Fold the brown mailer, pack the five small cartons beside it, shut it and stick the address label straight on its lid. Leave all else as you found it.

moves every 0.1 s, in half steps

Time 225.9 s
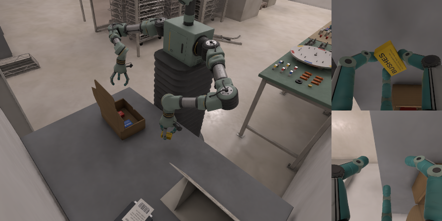C542 R426718562484599494520497402077t500453647i540523647m460523646e415653633 L509727451500600500472500404037t500532647i520487645m480488645e575645436

L385472553500450500500
L386472551500450500500
L386472551500450500500
L385474553499450501500
L385474553499450501500i500510498
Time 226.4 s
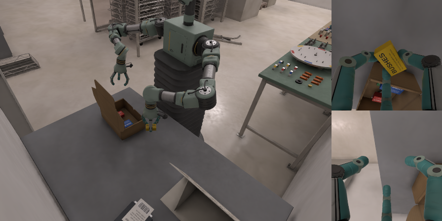C542 R426718562484598494520497402077t500453647i540523647m460523646e415653633 L488722460501600500504500400037t500532647i520487645m480488645e551648438

L383474551500450500500
L385474550501450501500
L386474551501450501500
L386474551499450501500
L389478551500452500500
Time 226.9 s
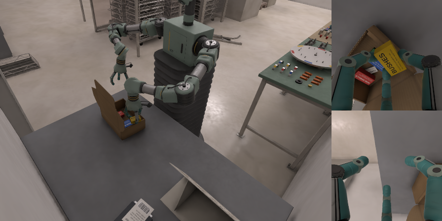C542 R426718562484598494520497402077t500453647i540523647m460523646e415653633 L464717471500600500539500408037t500532647i520487645m480488645e527649447

L397494545499454501500
L413520538500460500500
L441564526499472501500
L469598515
L492600506
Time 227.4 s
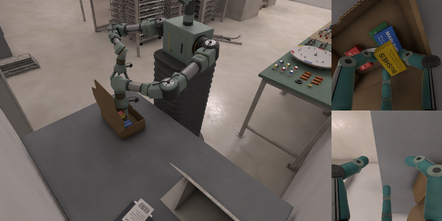C542 R426718563484599494520497402077t500453647i540523647m460523646e415653633 L445724479501600500563499423037t500532647i520487645m480488645e512655459

L501578501t500488496i500507499m500504499
L503542500t500496499i500502500m500502500
Lt500501500i501500500m499500500
Lt500502500i502499500m497499500
Lt500503500i503499500m496499500
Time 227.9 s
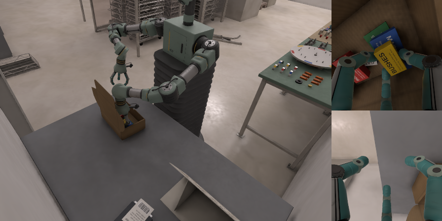C542 R426718562484598494520497402077t500453647i540523647m460523646e415653633 L444734479500600499564500423040t500534647i521486645m480487645e512661462

Lt500504500i504498500m495498500
Lt500508500i511495501m489495502
Lt500506499i511495501
Lm492496501
Lt500499500
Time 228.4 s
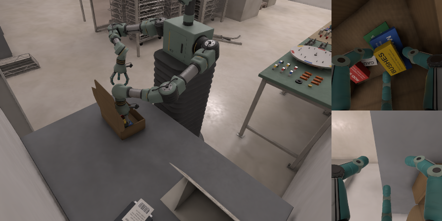C542 R426718562484599494520497402077t500453647i540523647m460523646e415653633 L444734479500600499564500423061t500542646i532481646m468482646e512662462

Lm497499500
hold
Lt500499500i501500501
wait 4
L506498497
hold
hold
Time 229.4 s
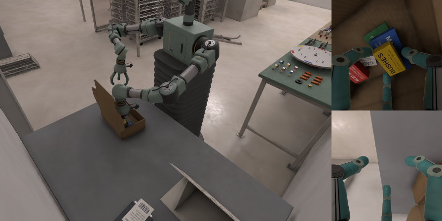C542 R426718562484598494520497402077t500453647i540523647m460523646e415653633 L444734479500600499564500423063t500540647i534480647m466481646e512662462

hold
hold
R496486490500484503500t500505500i496498500m504498501 L504482501
R490476479500468506500 L503462500
R483466469499456507500t500505500i496497500m504498500 L503422500
R483462466500452508500t500502500i498499500 L503392500500502500500
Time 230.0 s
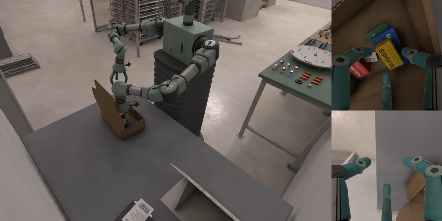C542 R424714559483598491536498407068t500459647i537521647m464521647e415651632 L444727479500600499564500423063t500540647i534480647m466481646e512659461

R480462466499452510500t500506499i493496499m507496499 L503376497501508501500
R483462466499450510500t500503499i497498499m503498499 L503378497500518503500
R480462466497450509500t500507499i492495498m508495499 L504392496497530506500
R480462466499450507500t500498501i501501501m498501501 L504402496496538507500
R480462466500450508500i502502501 L504410493496544507500
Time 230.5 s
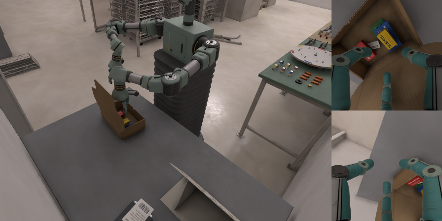C542 R419707552482597484566500425057t500463646i531518646m469518646e413646630 L444705478496600498550500413063t500540647i534480647m466481646e513644456

R483460466499450510500 L503412491496546507500
R483462466499450510500t500499500i502501500 L504412490494548509500
R481462468497452509500e496474490 L504412490494548509500
R481462468497452509500 L503412491494548509500
R480462466499452510500 L503412491494546509500
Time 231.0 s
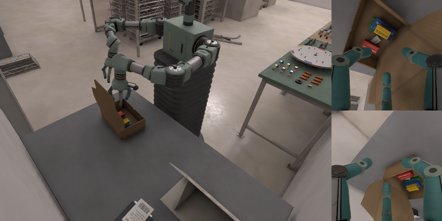C542 R415700545483596476588504452063t500461647i534520647m466520647e412641628 L444687476490599497518499402063t500540647i534480647m466481646e516631453

R481462465499450510500 L503412491496546510500
R481464465500450508500 L504412490496546510500
R481466462500450508500 L504412490496548510500
R484468462500450508500 L504412490494548509500
R484472459497450509500 L504412490494548509500
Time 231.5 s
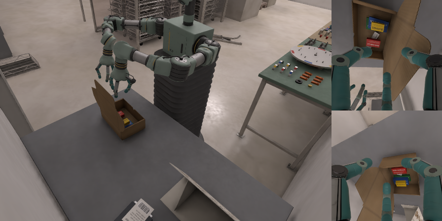C542 R410693537487595471599510486063t500461647i534520647m466520647e411636625 L444670474483599498485495401063t500540647i534480647m466481646e520620451

R485474458497452509500 L504414490494546509500
R484476456497452509500 L503418486494546509500
R485478452499452510500 L503426480494546509500
R485480452499450510500 L502440466496546510500
R487482451499450510500 L501454453496546510500
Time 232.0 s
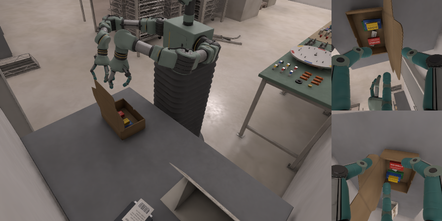C542 R407690529491594466597515517063t500461647i534520647m466520647e411634619 L444656471478597501457491410063t500540647i534480647m466481646e524611451

R487480451497450509500 L501472439496548510500
R488480452499450507500 L500486428493548510500
R487480454497452509500 L500502425493548510500
R487480454499452510500 L499516429493546510500
R485482452499452510500 L501534442494546509500
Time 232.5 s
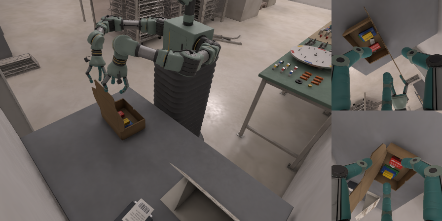C542 R404686518499593463583521552063t500461647i534520647m466520647e410632611 L443654456472596506429484432063t500540647i534480647m466481646e529611448

R487482451499450510500 L499548455494546509500
R485482452499450510500 L501564467494548509500
R485480452499450510500 L501572473495548511500
R485480452499450510500 L501578479495548511500
R488480452499450507500 L503580480495546511500
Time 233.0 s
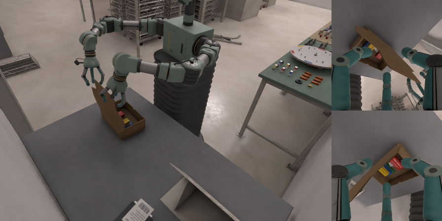C542 R400683508506593464558526577063t500461647i534520647m466520647e411629600 L442668450469594513411477460063t500540647i534480647m466481646e531620445

R488480452499450507500 L503582483494546509500
R488482455499454507500 L503578483494544509500
R491486469499466507500 L503556489496532507500
R496492485
hold
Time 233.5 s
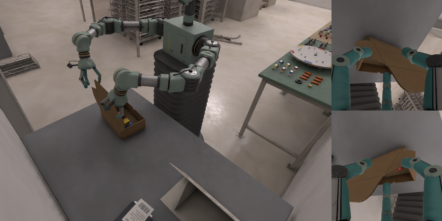C542 R398681501512593466537528589063t500461647i534520647m466520647e413627589 L442681446468593518406472482063t500540647i534480647m466481646e532629443

hold
R503496503
hold
hold
R503498500
R504498499 L501498504
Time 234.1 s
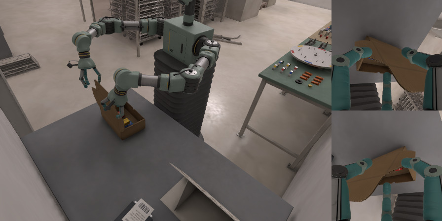C542 R398680501512593466536528589063t500461647i534520647m466520647e413627589 L442681447468593518406471482063t500540647i534480647m466481646e532629443

L501498504
R504498501
hold
hold
R507520496513496501500 L500520508497502489500
R511542491521494501500 L499544516494502477500
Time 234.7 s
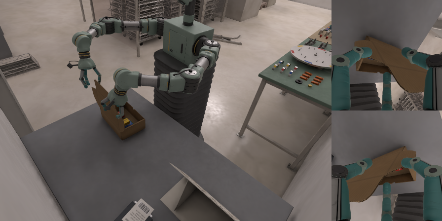C542 R398681500512594467536527589063t500461647i534520647m466520647e413627588 L442681447469593518406472483063t500540647i534480647m466481646e531629444

R511564489521494501500 L499564516494502477500
R507568493513500501500 L500568508497498486500
R503552500507514498500 L501550501500486494500
R503524503504528496500 L503526500504472496500
R501504504501538493500 L504504501506460497500
